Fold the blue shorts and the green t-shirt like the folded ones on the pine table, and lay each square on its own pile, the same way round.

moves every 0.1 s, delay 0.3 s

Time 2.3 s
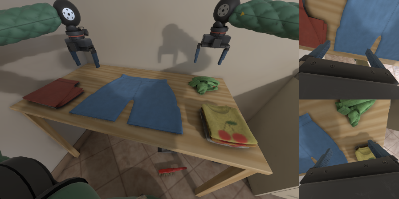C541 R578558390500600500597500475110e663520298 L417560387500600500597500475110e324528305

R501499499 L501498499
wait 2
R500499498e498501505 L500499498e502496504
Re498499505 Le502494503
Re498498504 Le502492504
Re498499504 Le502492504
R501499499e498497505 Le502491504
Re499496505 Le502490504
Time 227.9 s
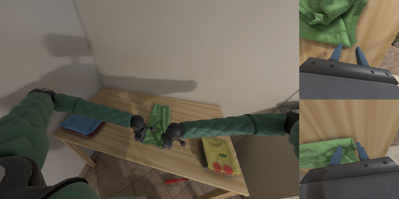C541 R525682337483597515474510404044e652588311 L490682346515599506474510404045e363589350

R501504499e498504500 L501504499
Re499501500
hold
hold
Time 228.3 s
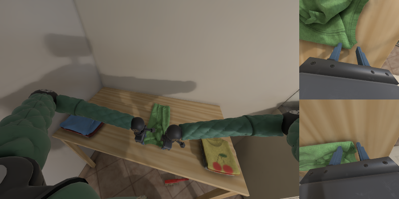C541 R525685337483597515474510404044e651589311 L490685346515599507474510404045e363591350

hold
R500501499 L500500499
R500504499 L501504499
R500506499 L501506499
R500504499 L501505499
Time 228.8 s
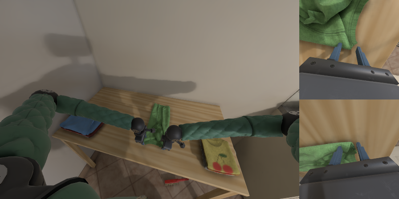C541 R525686337483597515474510404044e651590311 L490686346515599507474510404045e363591350

R500502499 L501502499
R500501499 L501501499
L501501499
R500500499 L501501499
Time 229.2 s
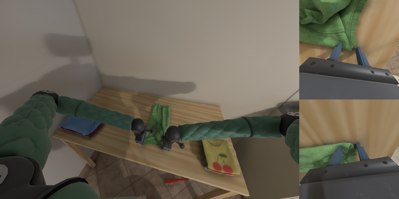C541 R525688338483597515474510404044e650591310 L490688346515599507474510404045e364592349

R500501499 L501502499
hold
R501500500500500500494 L501501500500500500494
R501500501
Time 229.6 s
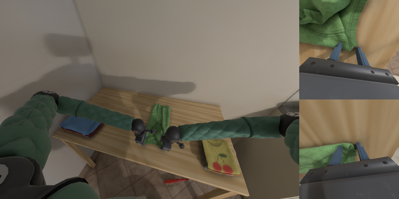C541 R524688338483597515474510404044e650592311 L490689346515599507474510404045e364593350

R502500502500500500489 L501501501501500500489
R502500502 L501501502
R501500502500500500490 L502500502501500500490
R501500502 L502500503501500499490
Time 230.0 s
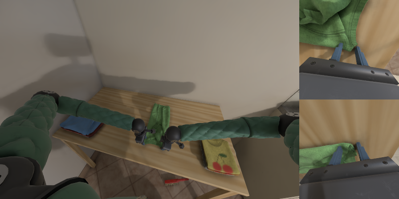C541 R525689338483597515474510404034e650592311 L490689347514599506474510404034e364593350

R501500501500500500497 L502500502500500499496
R501501501 L501501502
R501501501500500500493 L501500502501500500490
R501500501 L501500501
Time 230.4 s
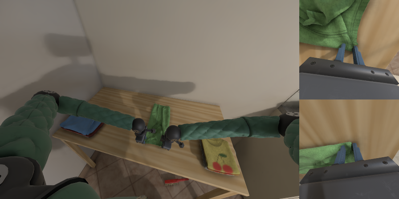C541 R525689339483597515474510404021e650591311 L491689348515599507474510404025e364593350

R501501501500500500495 L502501501500500500494
R501501501
R501501501500499500497 L501501501500500500497
R502501502 L501500501
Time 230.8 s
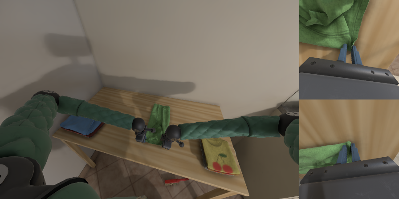C541 R525689340483597515474510404011e650591311 L491689349515599507474511404010e364593350

R502501502500500500500 L501501501
L501501502
R501501501
L501501500
